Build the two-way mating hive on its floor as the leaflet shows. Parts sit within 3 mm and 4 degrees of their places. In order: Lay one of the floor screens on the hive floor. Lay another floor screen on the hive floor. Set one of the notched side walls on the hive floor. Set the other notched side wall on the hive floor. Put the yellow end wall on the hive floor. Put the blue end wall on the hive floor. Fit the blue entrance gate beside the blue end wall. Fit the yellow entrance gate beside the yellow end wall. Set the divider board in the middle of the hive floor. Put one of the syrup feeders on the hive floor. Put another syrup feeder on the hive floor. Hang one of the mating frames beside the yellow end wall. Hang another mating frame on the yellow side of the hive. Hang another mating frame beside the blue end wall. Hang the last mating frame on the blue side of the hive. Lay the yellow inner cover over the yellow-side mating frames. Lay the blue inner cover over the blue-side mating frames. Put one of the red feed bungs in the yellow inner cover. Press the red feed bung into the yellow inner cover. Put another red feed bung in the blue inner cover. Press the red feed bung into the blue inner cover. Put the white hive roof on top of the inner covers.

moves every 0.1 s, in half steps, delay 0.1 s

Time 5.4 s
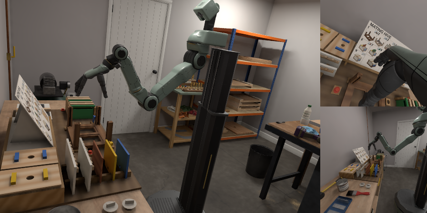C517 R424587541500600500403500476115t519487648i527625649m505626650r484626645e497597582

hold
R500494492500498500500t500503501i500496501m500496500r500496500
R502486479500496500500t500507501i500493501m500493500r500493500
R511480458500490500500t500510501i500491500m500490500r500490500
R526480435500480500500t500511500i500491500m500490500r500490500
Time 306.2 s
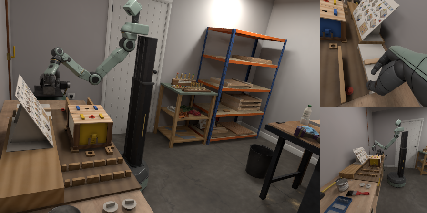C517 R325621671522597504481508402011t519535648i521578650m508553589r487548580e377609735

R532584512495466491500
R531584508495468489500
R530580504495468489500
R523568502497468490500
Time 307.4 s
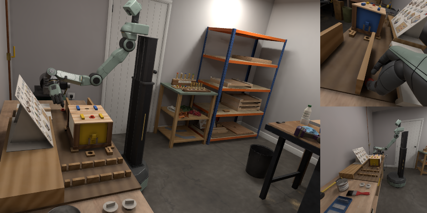C517 R336655674533594510530500405011t519535648i521578650m508553589r487548580e379611736

R498514499
R498526499
R500530500
R500526500501498502500
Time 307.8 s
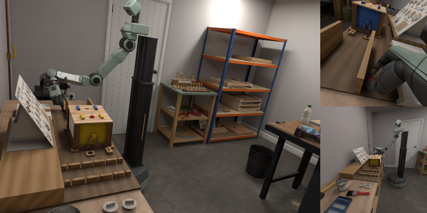C517 R336658674533594510530500405011t519535648i521578650m508553589r487548580e379611736

R500516500
hold
hold
R498500501t500501500i500499500
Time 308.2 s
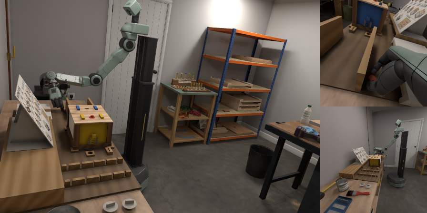C517 R335661674532594511531501405011t519535648i521578650m508553589r487548580e379611736

Rt500505500i500495500
hold
Ri500495500
Rt500504500i500495500
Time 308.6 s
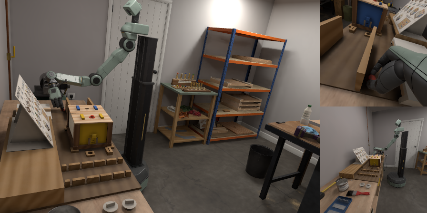C517 R335661674532594511531501405006t519538649i521574650m508553589r487548580e378610736

Rt500501500i500498500
Rt501505498i501495498m500500498r500501498
Rt501508497i501493497m500499496r500500496
Rt501506498i501495498
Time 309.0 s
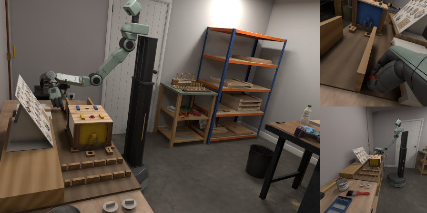C517 R335661674532594511531501405004t519539648i521572650m508553588r487549578e378610736

Rt501504499i501496499m500500496r500500496
Rm500500496r500500497
Rr500501498
Ri500496499m500500498r500501499
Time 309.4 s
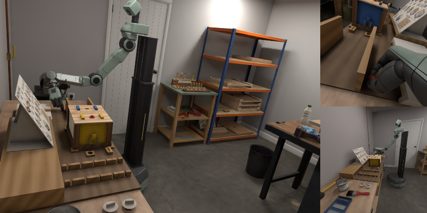C517 R335661674532594511531501405004t520539648i522572650m508552583r487548574e379610736

R502496499
R501484498
R501472496
R503464481
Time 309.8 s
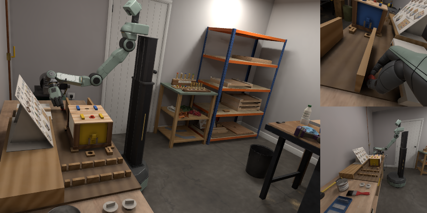C517 R335659674532594511530501405004t520539648i521572650m508553582r487549573e379611736

R508458462
R517452441
R528448426
R536448420
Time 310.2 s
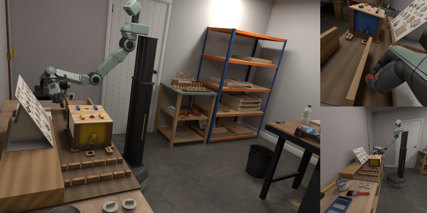C517 R338650664532594511531501405004t520539648i521572650m508553582r487549573e378608732

R541448421
R543450422
R547450423498502499500
R552454426
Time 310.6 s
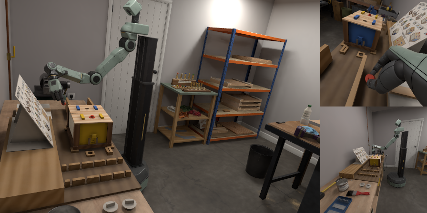C517 R347638646532594511530501405004t520539648i521572650m508553582r487549573e379604722

R556456425
R561458425
R563460427
R564460429
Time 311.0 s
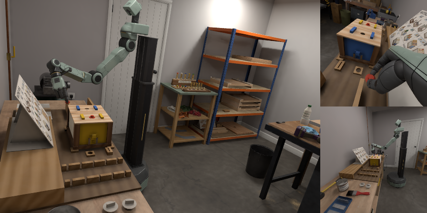C517 R361628630532594511530501405004t520539648i521572650m508553582r487549573e383601713

R565462433
R567464432
R571466433
R573470434
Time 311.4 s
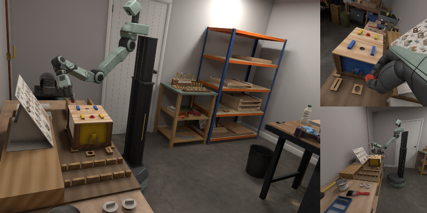C517 R375620614532594511530501405004t520539648i521572650m508553582r487549573e389597703

R576474436
R578480437
R577484440
R569496448t500503500
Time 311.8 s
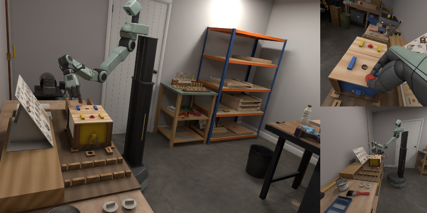C517 R393615600532594511530501405004t520539648i521572650m508553582r487549573e396593694

R557506460t500504500i501495499
R537516475t500505499i501494499m500500499r500501499
R516520489t500507498i501494498m500500498r500501498
R504514499t500506498m500501498
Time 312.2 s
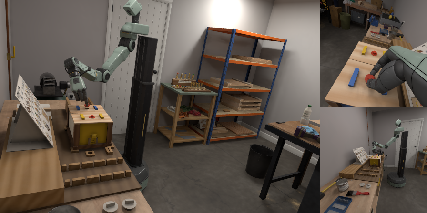C517 R403617592532594511530501405004t519539649i521572650m508553581r487550572e402590690

R501506502t500504499i500496499m500500499
R500500500m500500501r500500501
hold
Rm500500502r500499501
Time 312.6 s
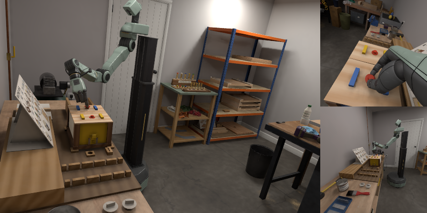C517 R404618592533594510530500405004t519539649i521572650m509553580r487550572e403591690

R498500499
R497502497
R497508497
R498512501
R499514502
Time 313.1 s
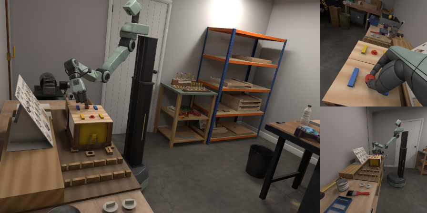C517 R403619592533594510530500405004t519539649i521572650m509553582r487549572e403591690

R498512501
R500506500
hold
hold
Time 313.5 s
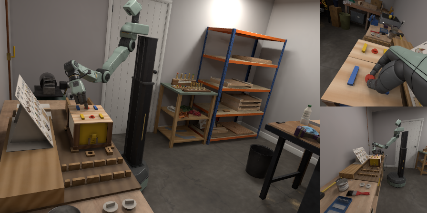C517 R403621592533594510530500405004t519539649i521572650m509553582r487549572e403591690

R500502500t500503499i500498499
Rt500501500i500501500
R502500499t500499500
R502498499i500501500
Rt500499500i500501500
R500496500t500499500i499502500
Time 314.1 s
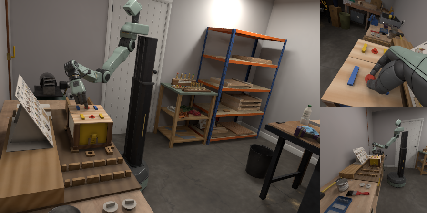C517 R403621592533594510530500405006t519538649i521573650m509553582r487549572e403591690

R501482502501500502500t500497500i499503500
R501468504500500506500
R500474508499498511500t501499500i500502500m500500502r500499503
R501490512500498516500r500499505
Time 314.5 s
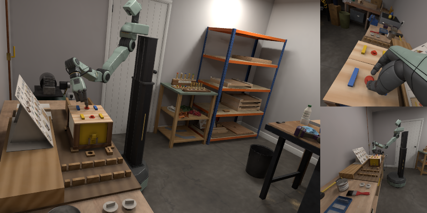C517 R403616592529595510530501405010t519535649i521576650m509553582r487549572e403591690

R499498513501498518500m499500503r500499505
R501498512499498521500m499500503r500500504
R502498514499498521500
R502500514501500518500m500500503r500500502
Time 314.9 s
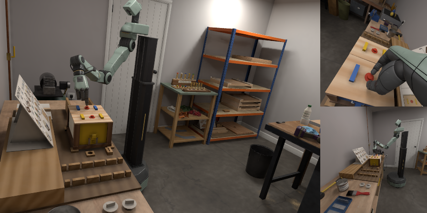C517 R403616595515598510531505405010t519535649i521577650m508553586r487548578e406593690

R501506510500500515500
R502514506500498508500m500500502
R501520502m500500502
R498524501
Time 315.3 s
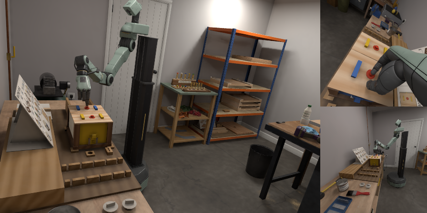C517 R403617597506599509531507405010t519535649i521576650m508553588r487548580e409596692

R498528501
R498532501i499503501
R499532502i499503501
R499528504i499505501
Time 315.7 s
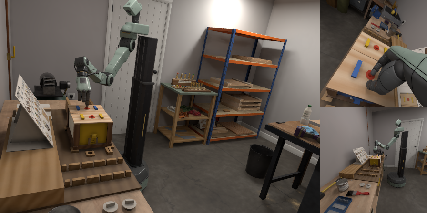C517 R403619596506600507531505405008t519535649i521573649m508553590r487548580e410597693

R499514504i499506501
R499496502
R498482501i499505502
R500470500i499503501
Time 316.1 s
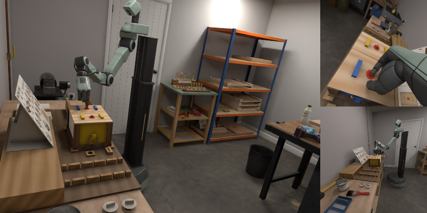C517 R402618597506599509531507405011t519535649i521578650m508553590r487548580e409597693

R501476502i500499500
R502490501i500497499
hold
hold
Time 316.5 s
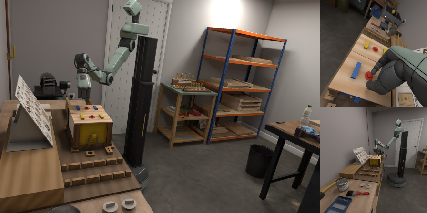C517 R403614597506599510531507405011t519535649i520578650m508553590r487548580e409595691

hold
hold
R499500502
hold
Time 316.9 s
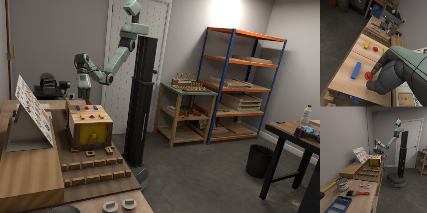C517 R403614597506599510531507405010t519535649i521577650m508553590r487548580e409595691

hold
hold
Rt500499501i500502501m500500501
Rt500489502i500514502m499501510
R499500502t500472502i504530502m498517540
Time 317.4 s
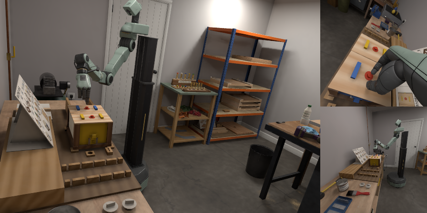C517 R402614597506599510531507405012t519534649i520579651m508552591r487548580e409595691

Rt500463500i508536500m499542554
Rt500464497i507531497m499566544
Ri506518496m502550518
Rm502531503
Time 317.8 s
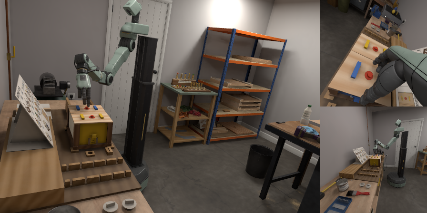C517 R402614597506599510531507405100t519493649i528620651m506606650r487548580e409595691

Rt500496499m502513500
Ri501502500
R496498501t500506501i501495501m500496500
R483490507499500502500t500510501i500490501m500491499
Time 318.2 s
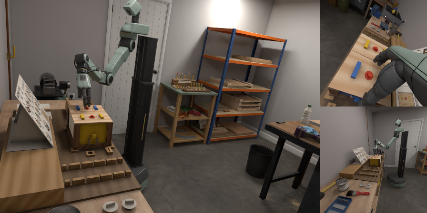C517 R402614597506599510531507405115t519487648i531626649m508625650r487548580e409595691

R467484515497498505500t500512501i500488501m500489500
R440490525496496507500t500511500i500490500m500490500
R419502530496496507500t500510500i500490500m500490500
R405510532496496507500t500510500i500489500m500489500
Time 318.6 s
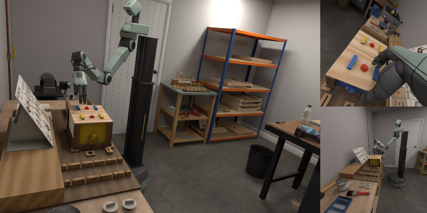C517 R392612601502600507532506406090t520502649i531610650m508612650r487548580e406596693

R401516533498496507500t500511500i500489500m500489500
R401522533497496505500t500511500i500489500m500489500
R403524533497496505500t500510500i500490500m500489500
R403526533496496507500t500509500i500490500m500489500
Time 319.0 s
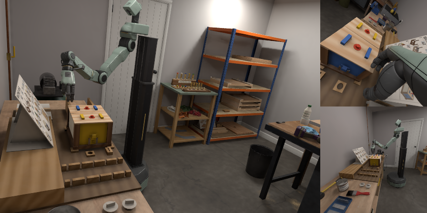C517 R370617608497600505535505407062t520515649i531596650m508598650r487548580e396596698

R403528531496498507500t500509500i500495500m500495500
R403530531496498507500t500502500i500495500m500495500
R403530533496496507500t500503500
R403534533496496507500t500501500m500499500
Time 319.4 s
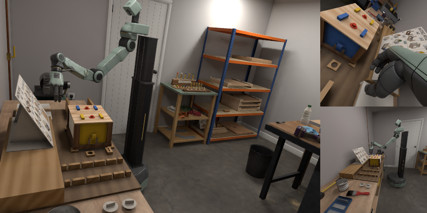C517 R348623615492600501537504407046t520523649i531588650m508589650r487548580e387595703

R405534530496496507500t500506499i500497499m500497499r500500498
R406534530494496510500t500500499i500499500m500499500r500501500
R407538532494496510500t500501500i500501500r500500501
R407540532492494510500t500499500r500500501
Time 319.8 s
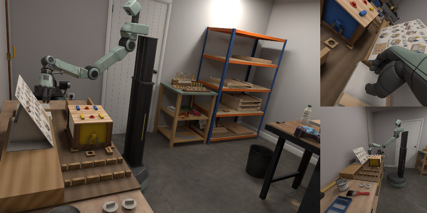C517 R327631621487599497540503409041t520526648i531586650m508586649r487549579e378592707

R412538528491494513500i500501500
R428538526491494513500
R449536518492494510500
R474534509494496508500
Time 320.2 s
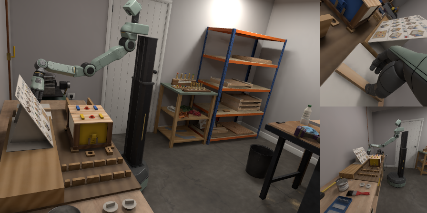C517 R309640627480597491545501410042t520526648i531587650m508587650r487548580e369587711

R492528502497498505500
R500516500
hold
hold
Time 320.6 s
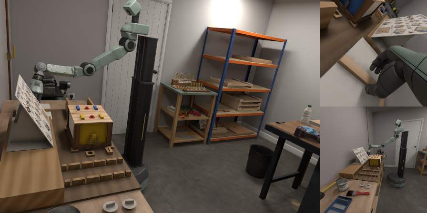C517 R306644627477597489546500411042t520526648i531587650m508587650r487548580e368587713

hold
R500500500
hold
R502500499
R501498498
hold
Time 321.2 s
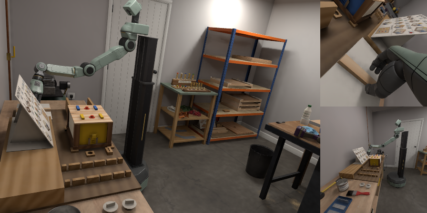C517 R307644627477597489546500411042t520526648i531587650m508587650r487548580e368587713

hold
R502504499
R500514500
R500524500
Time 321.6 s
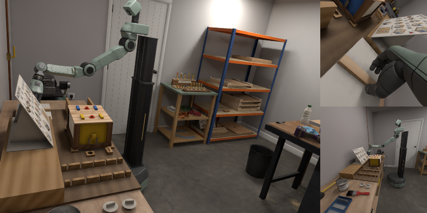C517 R307645627477597489546500411042t520526648i531587650m508587650r487548580e368587712

R500528500
R500526500500498500500
R500516500
hold
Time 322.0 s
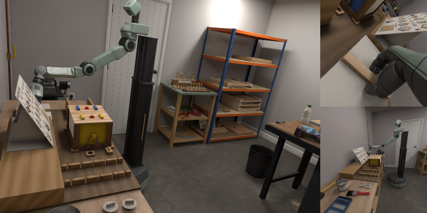C517 R307651627477597489547500412042t520526648i531587650m508587650r487548580e368586712

hold
Rt500501500i500498500m500498500
R498500501t500504500i500495500m500495500
Ri500495500m500495500
Rt500503500i500495500m500495500
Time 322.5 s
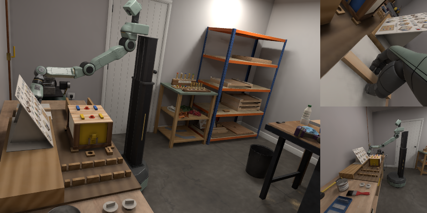C517 R307651627477597488547500412038t520527648i531585650m508585650r487548580e367586712

Rt500503500i500495500m500495500
Ri500495500m500495500
Rt500503500i500495500m500495500
Rt500503501i500499500m500501500
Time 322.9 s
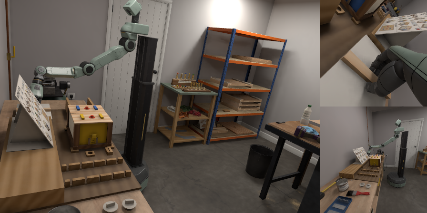C517 R307651627477597488547500412028t520531648i531579650m508579650r487548580e367585712

Rt500503501i500501500
Rt500505499i500496499m500496499
Rt501515495i499489497m500489497r500500497
Rt502525491i498484495m499485494r500500496
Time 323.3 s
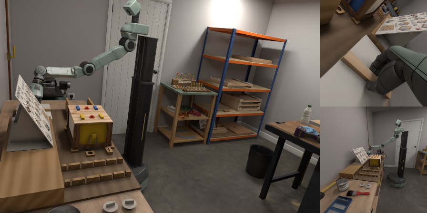C517 R307651627477597488547500412026t520533649i531578650m508578650r487548580e367585712

Rt503528490i498484495m499486494
Rt503529490i498484495m499486494r500500497
Rr500500497
Rr500500497
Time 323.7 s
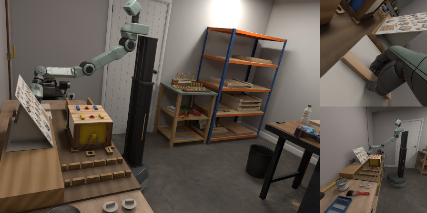C517 R307651627477597488547500412022t520534648i531575650m508575649r487548576e367585712

Rr500500497
Rr500501497
hold
Rt503529490r500501497
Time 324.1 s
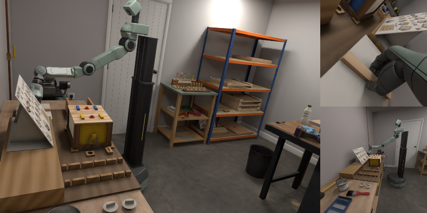C517 R307651627478597488547500412022t520534648i531575650m508575649r487549572e367585712

hold
hold
R501492502r500502499
R504484505
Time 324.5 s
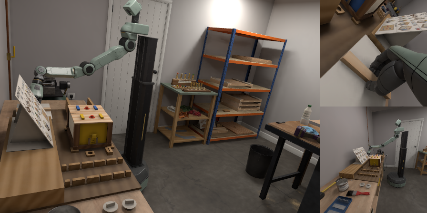C517 R307651627478597488547500412022t520534648i531575650m508575649r487550569e367585712

R510480514
R518480522
R519482524
R515484517
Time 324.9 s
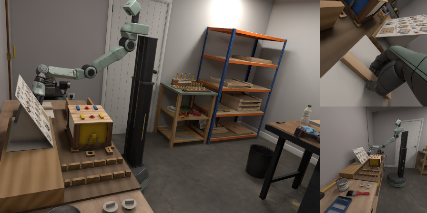C517 R309648630477597488547500412022t520534648i531575650m508575650r487552568e370591715

R507492511
R501496504500500500500
hold
hold
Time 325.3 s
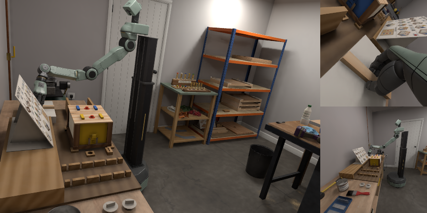C517 R310647632477597488547500411022t520534648i531575650m508575650r487552568e372595717

hold
hold
R502496499
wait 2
R502496501
hold
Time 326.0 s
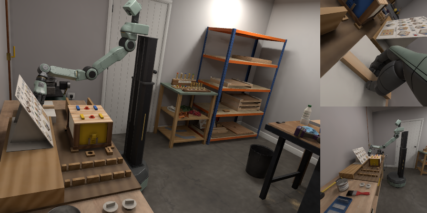C517 R310647632477597488547500412022t520534648i531575650m508575650r487552568e372595717

hold
R502492499
R502480499e502486499
R502466499e502470499
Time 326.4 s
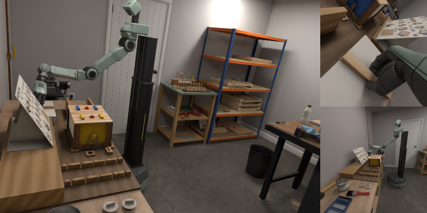C517 R311647632477597488547500412022t520534648i531575650m508575650r487552568e372595717

R502452501e500462500
R502448501e500462500
R501454502e500462500
R500460500e500462500
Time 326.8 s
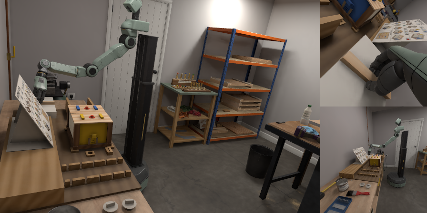C517 R311638632477597488547500412022t520534648i531575650m508575650r487552568e372588717

R500462500e500462500
R501458502e500462500
R501458502e501462502
R501458502e500462500
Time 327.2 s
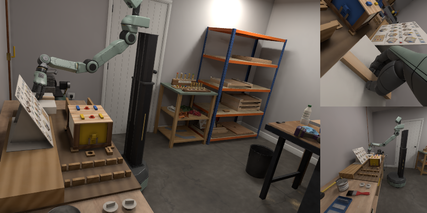C517 R311629632477597488547500412022t520534648i531575650m508575650r487552568e372579717

R502462499e500462500
R501470502e501464502
Re501478502
hold
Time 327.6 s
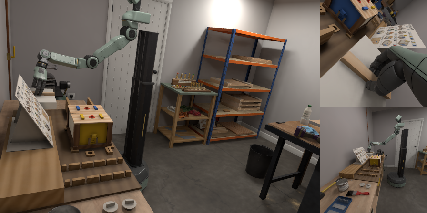C517 R311622632477597488547500412022t520534648i531575650m508575650r487552568e372571717

R502498499
hold
hold
R504474507
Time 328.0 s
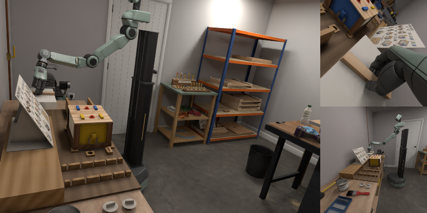C517 R311622632477597488547500412022t520534648i531575650m508575650r487552568e372570717

R511454511
R525444522
R539440531
R554440531
